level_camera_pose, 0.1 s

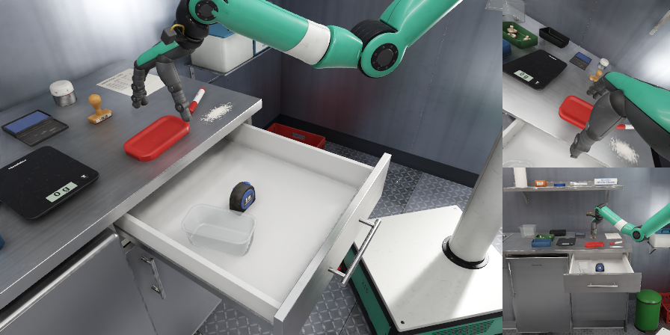R -217 401 733, -6 99 -11, -85 1 52, 119, tips 21 -14 152, 30 130 154, 6 130 155. Camera 660, -2 62 78, 100 4 0
R446600433494599489415501552119t500500500i500500500m500500500

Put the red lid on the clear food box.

R441604439492599489416500554119
